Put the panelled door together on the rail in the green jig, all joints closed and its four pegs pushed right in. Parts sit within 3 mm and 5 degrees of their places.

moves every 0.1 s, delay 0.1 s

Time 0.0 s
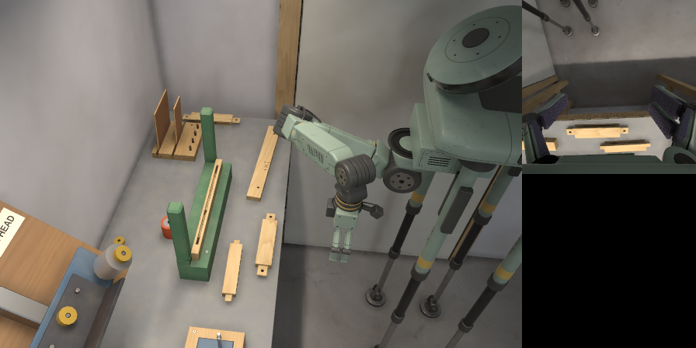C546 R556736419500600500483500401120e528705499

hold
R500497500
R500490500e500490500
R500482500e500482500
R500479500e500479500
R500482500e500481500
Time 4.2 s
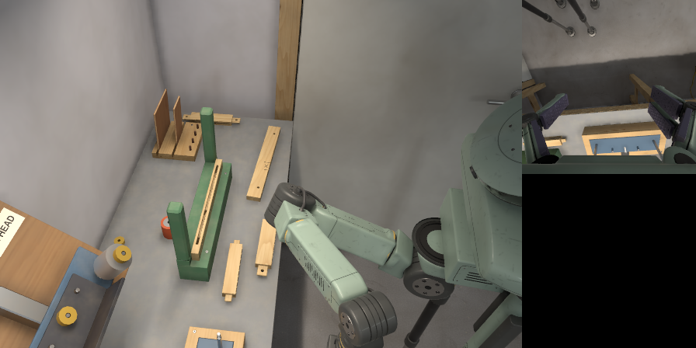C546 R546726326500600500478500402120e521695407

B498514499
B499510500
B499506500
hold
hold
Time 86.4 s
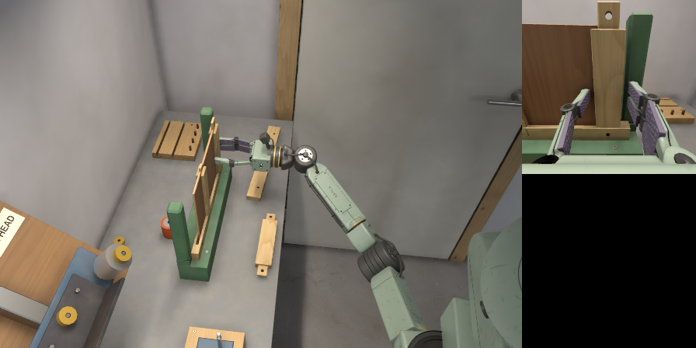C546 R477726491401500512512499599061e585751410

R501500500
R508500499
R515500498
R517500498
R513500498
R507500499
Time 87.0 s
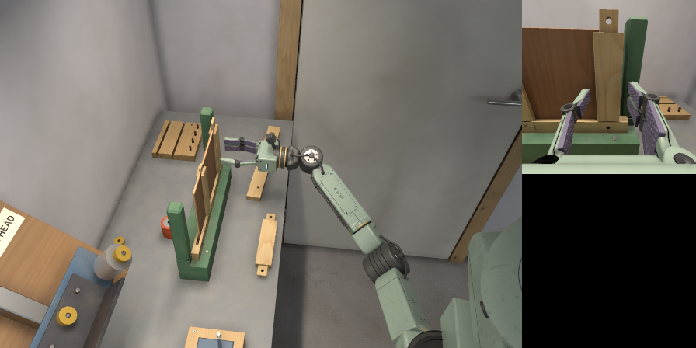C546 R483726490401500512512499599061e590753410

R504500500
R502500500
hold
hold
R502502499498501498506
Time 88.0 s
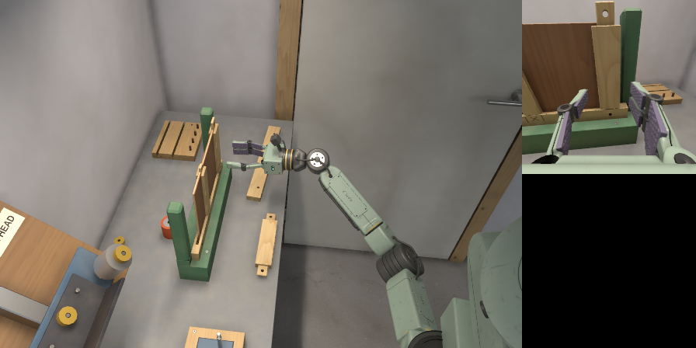C546 R487728488403511519520505598067e599751409

R510509490491511489500
R511509488490512489500e531466498
R510509487490512490500
R510509486489512490500
R510509485488512491500
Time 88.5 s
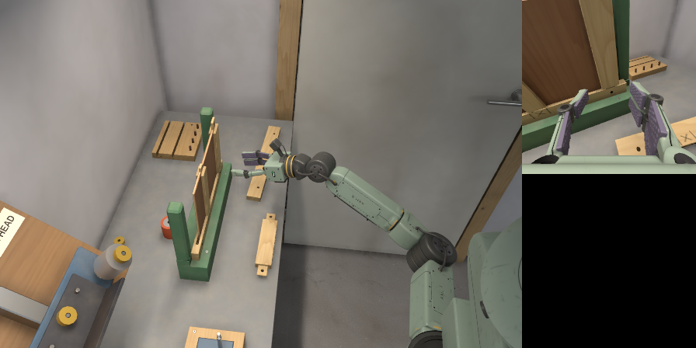C546 R493734482415536537545516588067e617733408

R510508484488512491500
R509508483488511491500
R508508482488511492500
R508508481487512492500
R508507481487512493500
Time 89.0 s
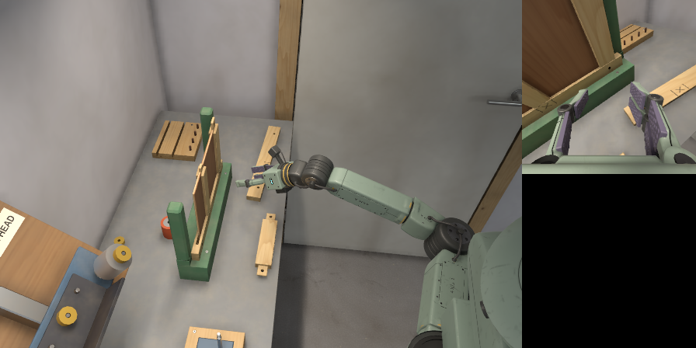C546 R498738474429556543564524573067e620721407

R507507480487511493500
R507508480487510492500
R506507479487510492500
R506506478486511493500
R506506478486511493500
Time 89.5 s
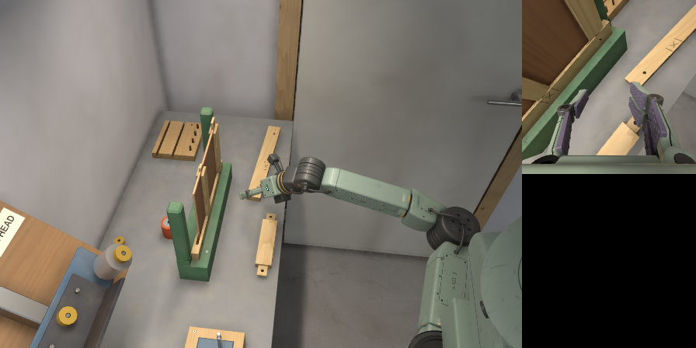C546 R502742463447574541581529551067e618710407

R506506478486511492500
R506506478487510492500
R506506479487510492500
R505506478487511492500
R505506477487511492500
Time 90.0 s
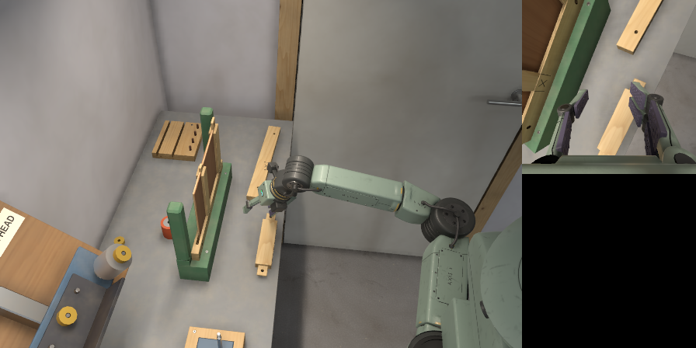C546 R505745451466589529593527527067e612703407

R505506478488510491500
R505505479488510491500
R505505479488511491500
R505505480488511490500
R504505484490510490500
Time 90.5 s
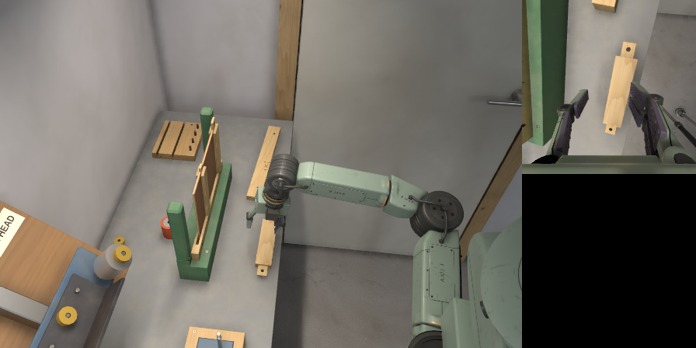C546 R508748438487598511599513499067e602697408

R503505489492509491500
R503504495494506494500
R502502500496503497500
hold
R500500501500501499500
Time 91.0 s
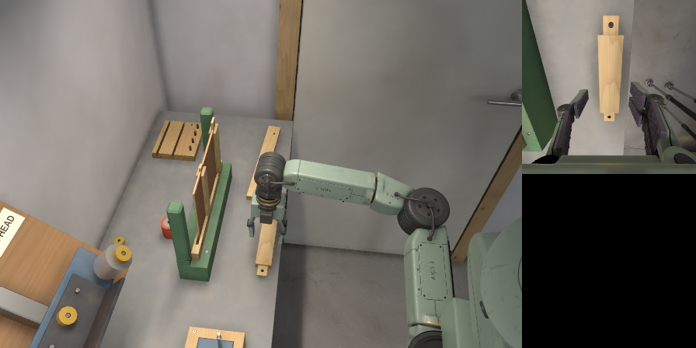C546 R510750434499600501599501487067e597696408

hold
R500501501
hold
hold
R500500500499500500500
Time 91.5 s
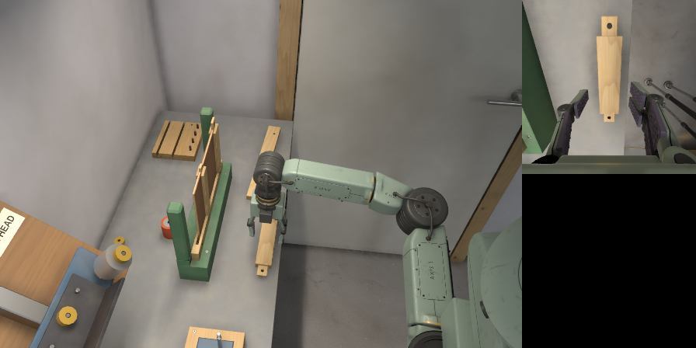C546 R510750435500600500599500486067e596696408

hold
R500500500500500500500
hold
R500501500
R500506500
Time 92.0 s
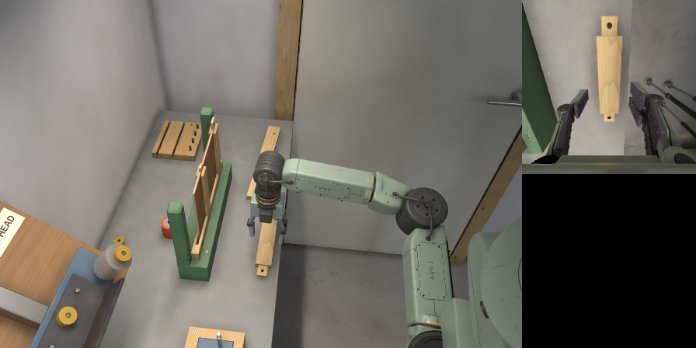C546 R510750435500600500599500486067e596696408

R500513500
R501518500
R501520499
R500517499
R500512500
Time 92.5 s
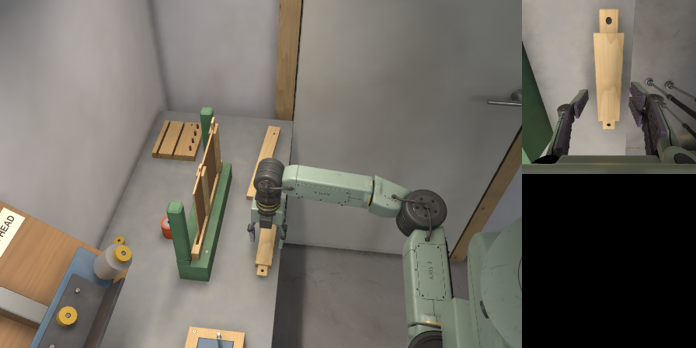C546 R510757435500600500599500486067e597699409

R500506500
R500502500
hold
R500500500500500500463
hold
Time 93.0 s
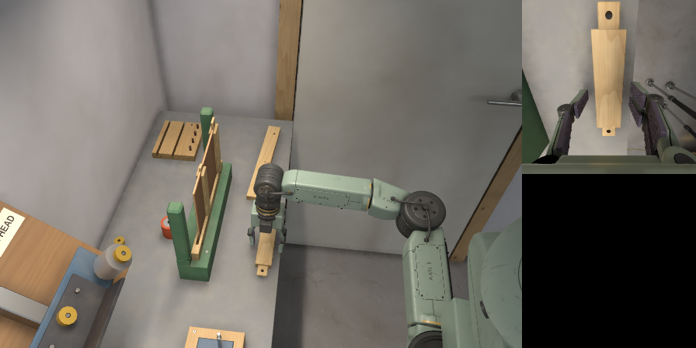C546 R510761435500600500599500486066e597701410

hold
hold
hold
hold
hold
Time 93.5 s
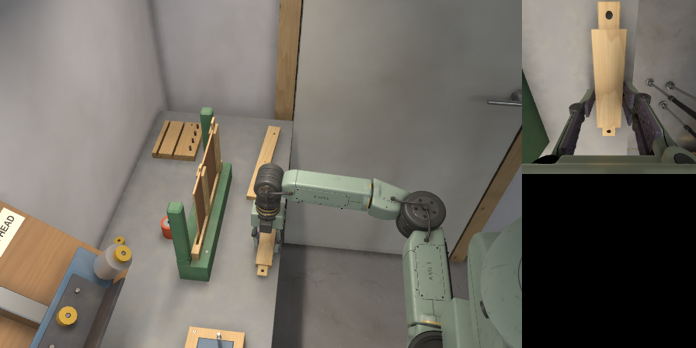C546 R510761435500600500599500486045e597701410

hold
hold
hold
R500492500
R500483500
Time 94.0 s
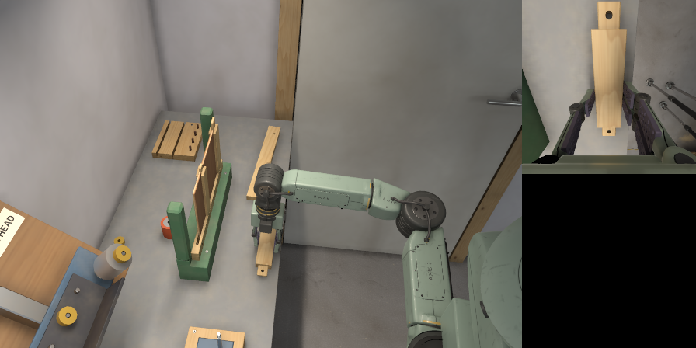C546 R510760435500600500599500486044e597701410

R500477500
R500477500501499500500
R499485500501498501500
R499492500502497503500
R499496501504495505500
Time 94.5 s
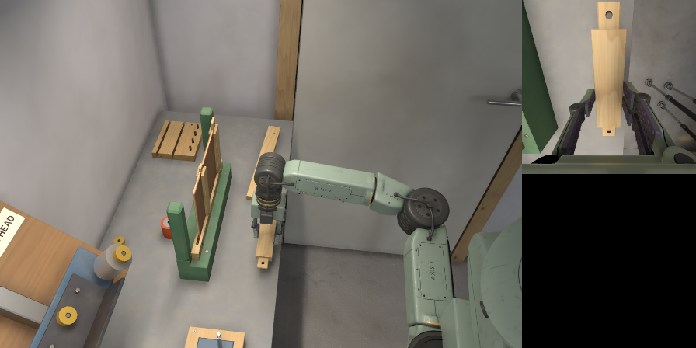C546 R510750435497600502599503489044e598696408

R499496500506493507500
R498495500508491510500
R497494500509489511500
R497493500509488511500
R497494500510488511500
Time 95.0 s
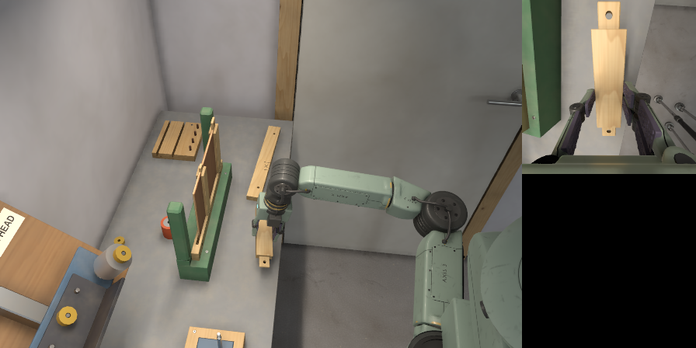C546 R509748435481597513598518506044e606697407

R496494500510489511500
R496493499510489510500
R496492499511489510500
R495492499511489510500
R495493498511489510500
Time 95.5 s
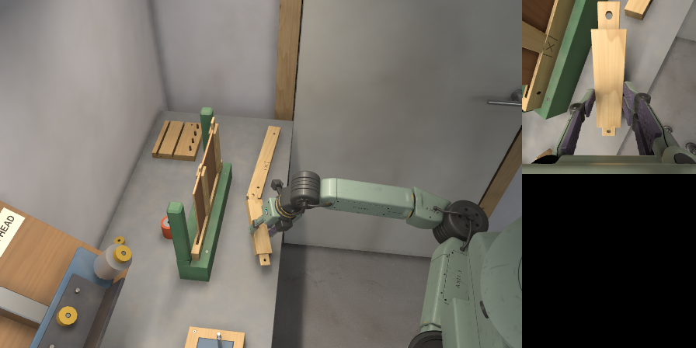C546 R506744434457586526588534533044e621704404

R495492498511488509500
R494492498511489509500
R493492498512489509500
R493491497512489510500
R493490496511489510500
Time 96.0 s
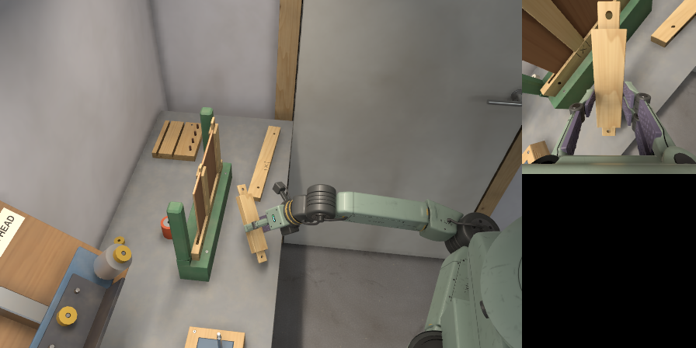C546 R503739433437571532572537559044e629712401

R492490496512489509500
R491490496512489509500
R489489495512489510500
R489489495511489510500
R488489494512489510500
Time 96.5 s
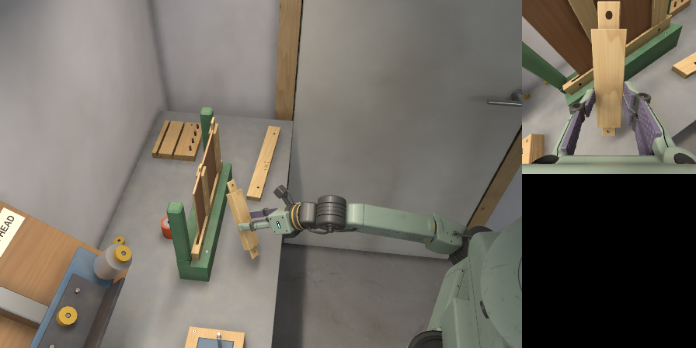C546 R498734431421553531553533578044e633721400

R487488493512490510500
R486487492512490510500
R484486491512490510500
R482485490512490511500
R481484490512491511500
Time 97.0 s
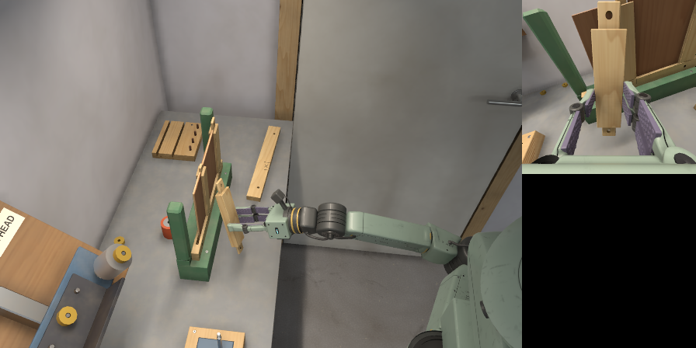C546 R489726426407529523530520593044e633733400

R478483488512491512500
R475483487512492511500
R474483487511493511500
R476483488510494510500
R485489493507497507500
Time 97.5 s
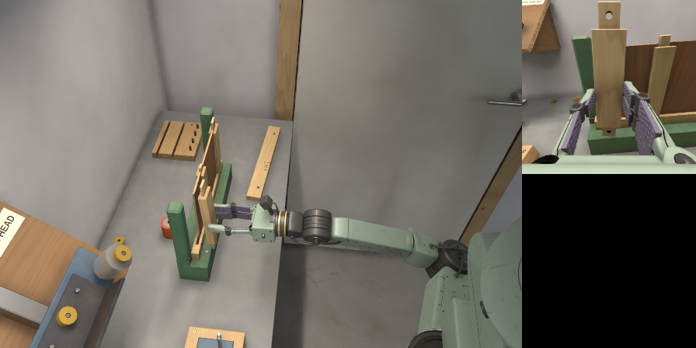C546 R477718420401507514514505599044e625740404

R492494497504498504500e494505502
R497497499502499503500e497499501
R499499499
hold
R499499500
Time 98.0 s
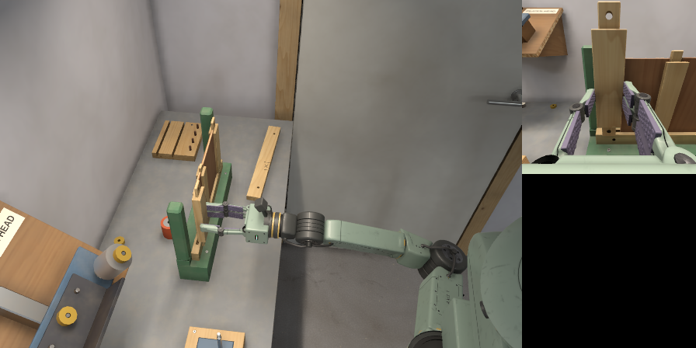C546 R474716419401500511511500599044e621743405

hold
R500499500
hold
hold
hold
R495503500501500500500
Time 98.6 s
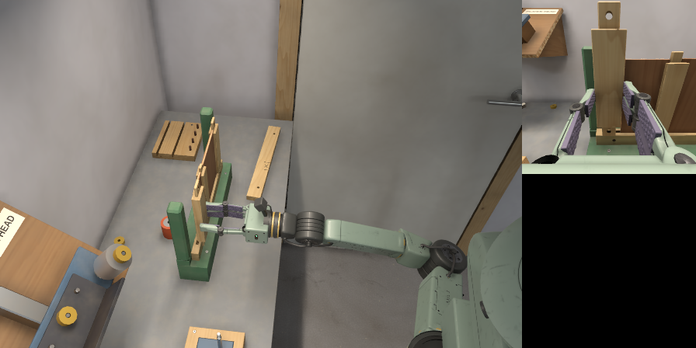C546 R474715419401500511511500599044e621742405

R490505501502500500500
R488505502
R491503503
R496501505
R500500506
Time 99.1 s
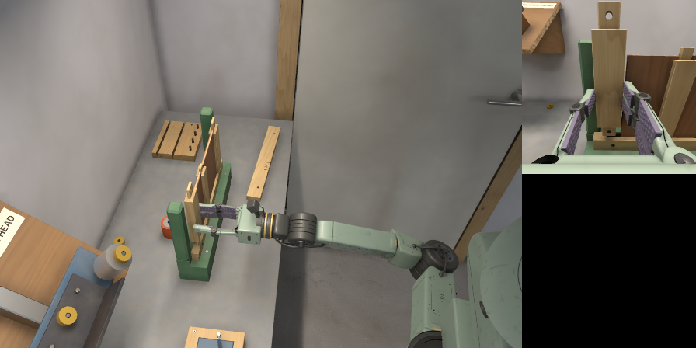C546 R469717420401500511511499599044e617744406

R501500506
R501500505499500500500
R500500503
hold
hold
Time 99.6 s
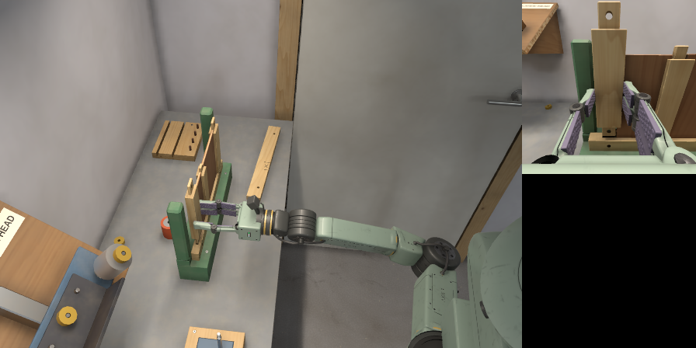C546 R470717422401500511511500599044e617742407

hold
R501500501
hold
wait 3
R499504500
R499508500500500499500
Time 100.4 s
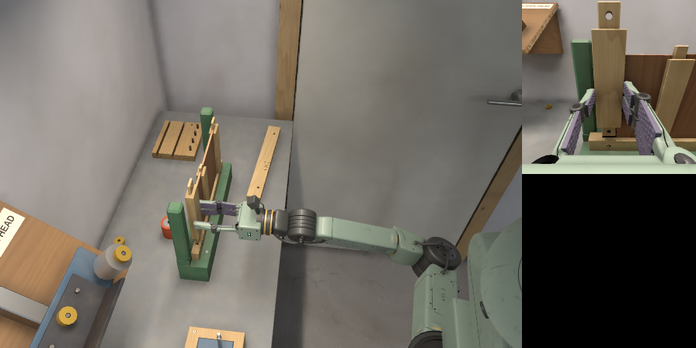C546 R470718422401500511511499599044e617742407

R498512500499500498500
R498512500499500497500
R498515500
R498519500
R498521500
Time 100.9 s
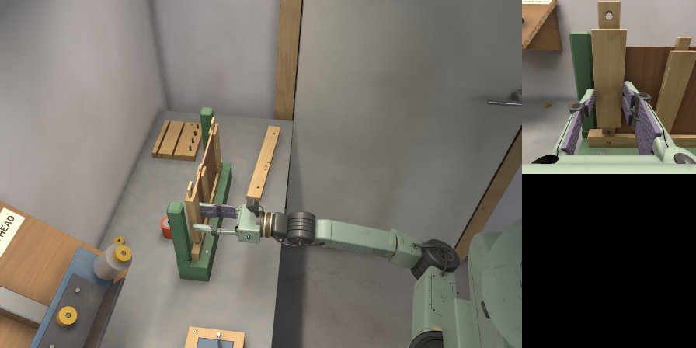C546 R469721422401500511511499599044e617746406

R498521500
R498519500
R498516501499500496500e502492501
R498513501e502489502
Re500491502
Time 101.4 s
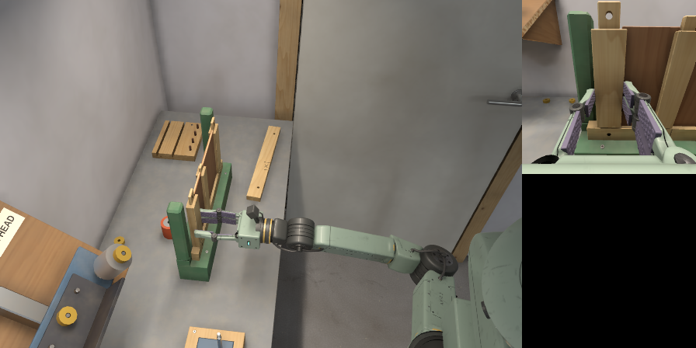C546 R469726422401501511511499599044e617747405

hold
hold
R498512500
hold
hold
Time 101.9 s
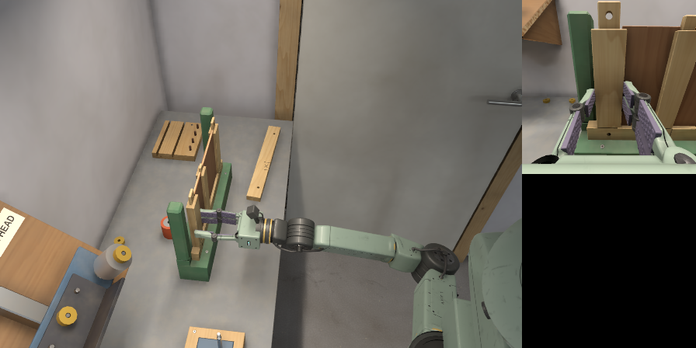C546 R469726422401500511511499599044e617747405

R498509501499500497500
R499506501
R499504501499500498500
R499503501499500499517
R499502500
hold
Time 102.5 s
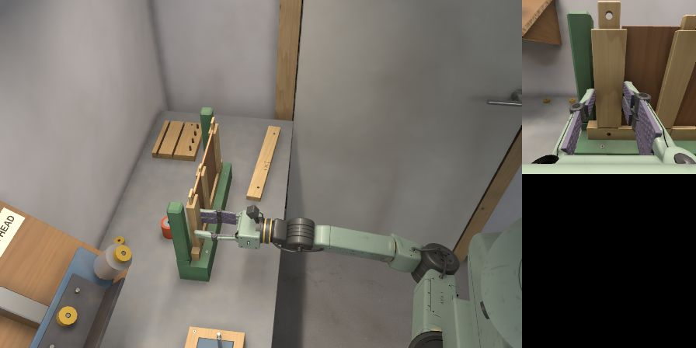C546 R469726422401500511511499599045e618747405

hold
hold
hold
R502500500
R509500499
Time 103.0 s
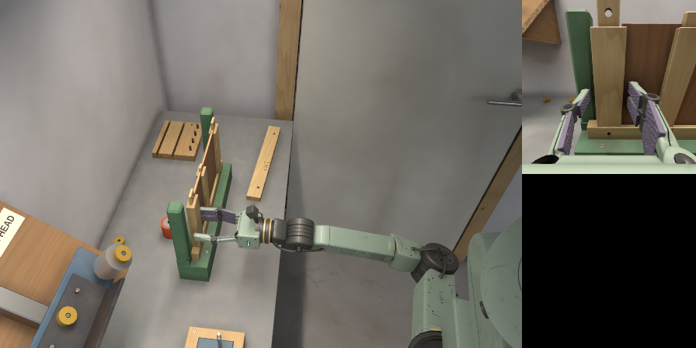C546 R469727422401501511511500599061e617747406

R515500498
R515500498
R512500499
R508500499
R504500499
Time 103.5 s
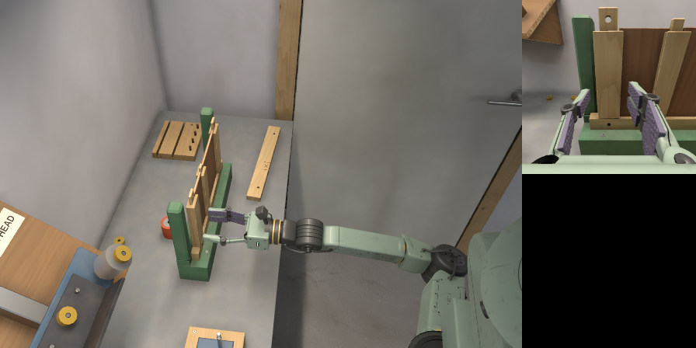C546 R475727421401501511511500599061e624745403

R502501500
hold
hold
hold
B500499500
B499495500
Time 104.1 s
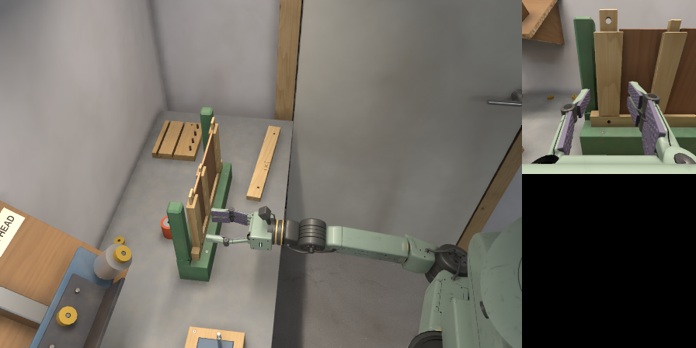C546 R477727421401501511511500599061e625744403

B498490500
B497485500
B497479500
B496475500
B495470500
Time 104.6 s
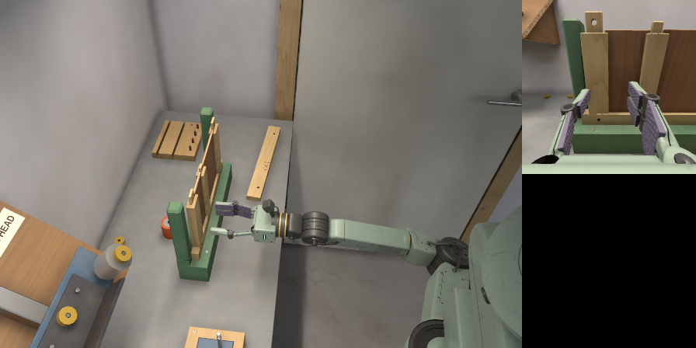C546 R480727430401501511511500599061e629744411

B494467500
B494464500
B493461500
B493459500
B493459500
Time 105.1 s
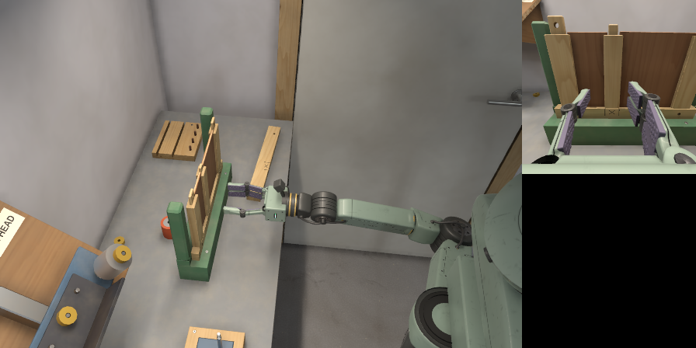C546 R488727448401501511511500599061e637744430

B492457501
B492456501
B493457500
B493459500
B493462500
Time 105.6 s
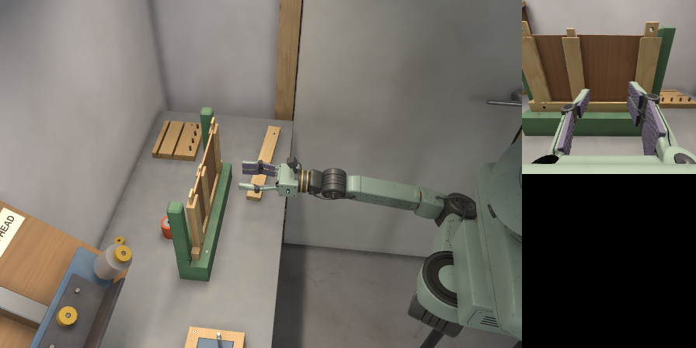C546 R496727468401501511511500599061e644744447

B493463500
B494466500
B495470500
B496474500
B496478500
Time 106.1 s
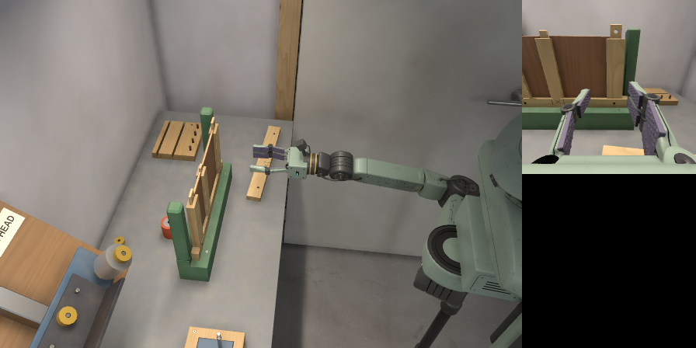C546 R503727485401501511511500599061e652744465

B497484500
B498489500
B499494500
hold
hold
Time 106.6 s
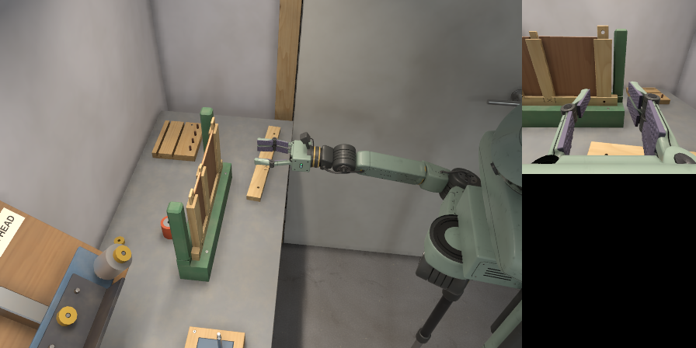C546 R506727491401501511511500599061e655744473

hold
hold
hold
R500500500501500497506
R499501499503499494500
R499502498505498490500
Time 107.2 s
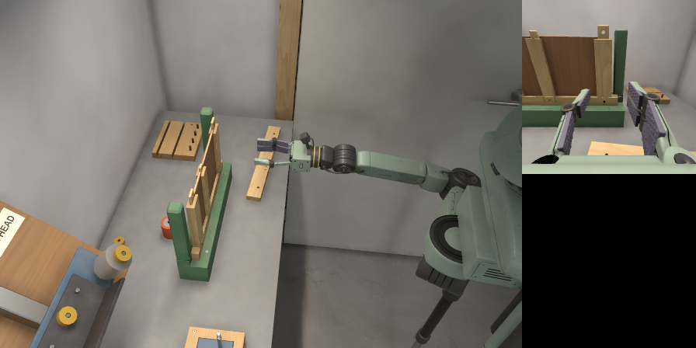C546 R506727491401503511511499599062e655742473

R499503499506497486500
R499503501507497484500e496426500
R499503503508496483500e490453500
R499505504508494483500
R499506505508493483500
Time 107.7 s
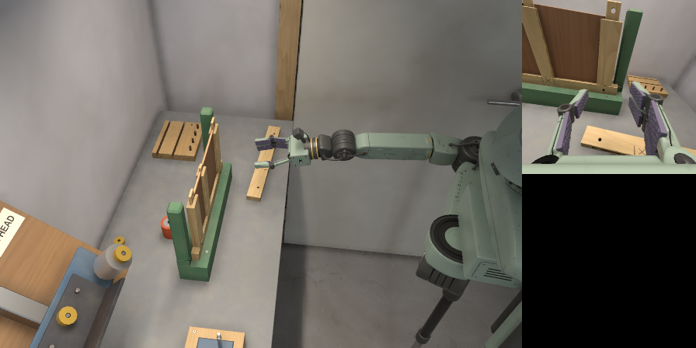C546 R505728491404526508504486599067e654713474

R500507508508493484500
R501508511508492484500
R501510514508491485500
R501511516509491485500
R501512518509491485500
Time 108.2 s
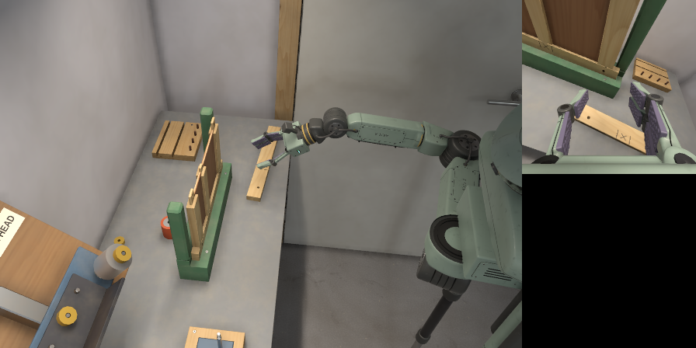C546 R505733497417555500481472594067e643711478

R502511520509490486500
R502512521508490486500
R502513521508490486500
R502512520508489486500
R503512520508489487500
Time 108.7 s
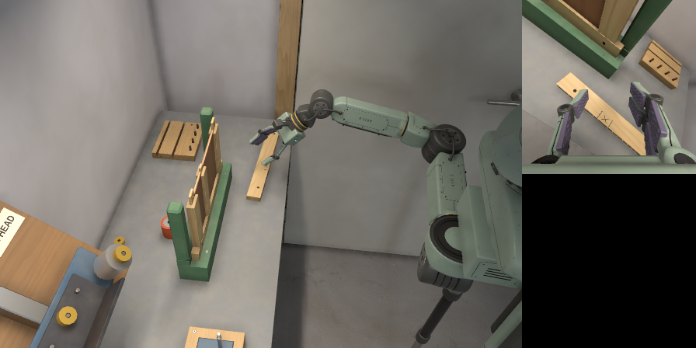C546 R506739507433574496458466584067e632708480

R503511518508488487500
R502510516508488487500
R501509515508488487500
R502509513508488487500
R502508511507487487500
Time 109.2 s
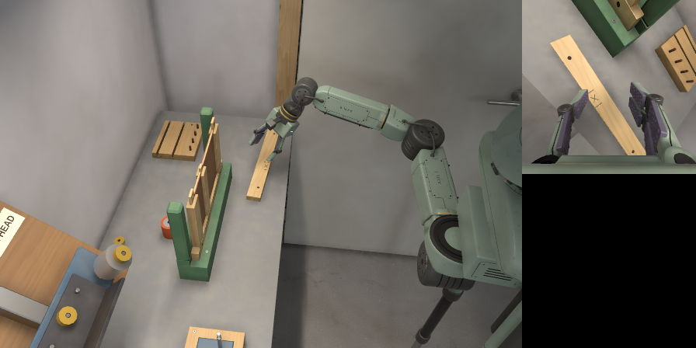C546 R508745516454588494432469567067e617705481

R502506510506487487500
R501506509506487487500
R501506507506487487500
R501505505505487487500
R501503505504487487500
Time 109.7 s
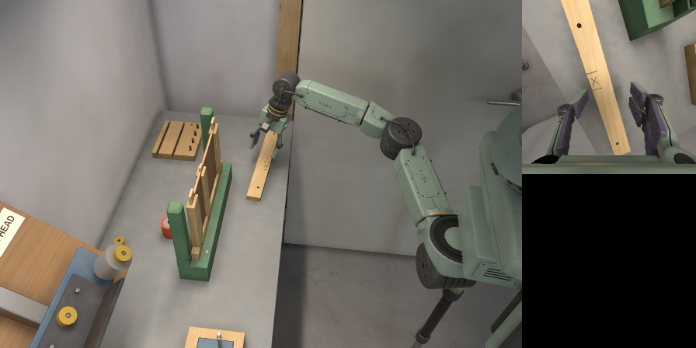C546 R509749522480598496411483542067e597702479

R501503504504487488500
R501503503504488490500
R501502502502492493500
R500501501501496496500
R500501501501498498500
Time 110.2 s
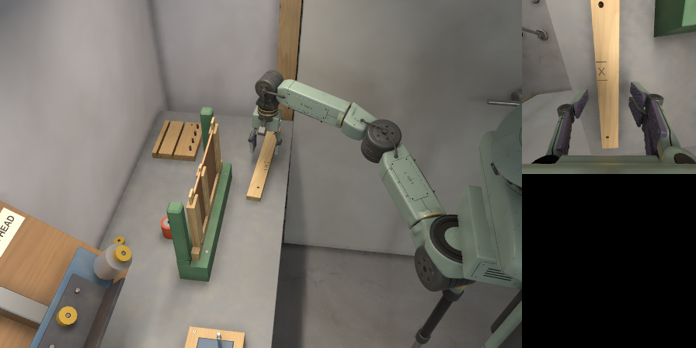C546 R509750523497600499403497523067e586701476

R500501500501499499500
hold
R500500500500500499500
hold
hold
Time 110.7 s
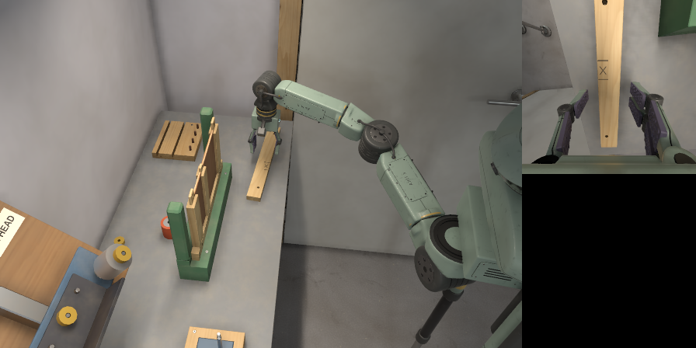C546 R509750523500600500402500521067e584701475

hold
R500507500
R500514500
R500519500
R499519499
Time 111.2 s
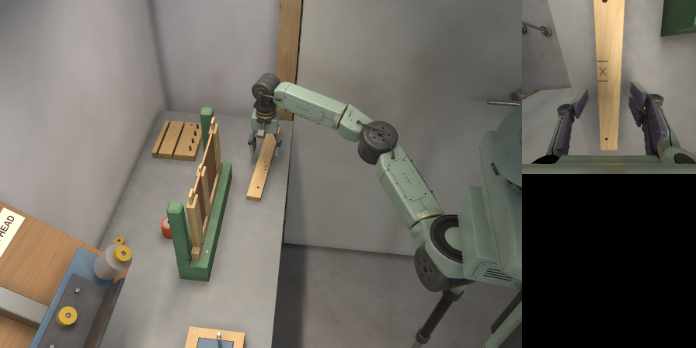C546 R509753523500600500402500521067e585703476

R499516499
R500512500
R500506500
R500502500
hold
